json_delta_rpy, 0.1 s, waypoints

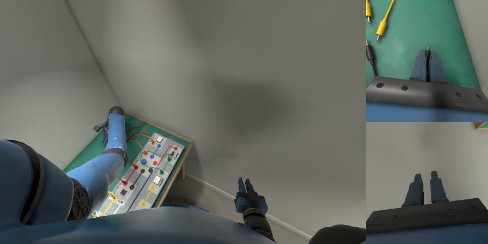R 284 -215 187, 87 0 -49, 0 100 0, 18. L 435 542 26, -47 42 -78, 67 74 0, 10. Base. Camera 102 12 832, 57 9 -82, 16 -99 0

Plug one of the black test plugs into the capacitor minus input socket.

{"right": {"position": {"x": -0.6, "y": -0.4, "z": 0.9}}, "left": {"position": {"x": 33.8, "y": -16.9, "z": 23.3}, "rotation": {"roll": -10.8, "pitch": -11.3, "yaw": 3.9}, "grip": 0.00}, "base": {"forward": 0.8, "left": -0.1, "turn_left": 0.0}}
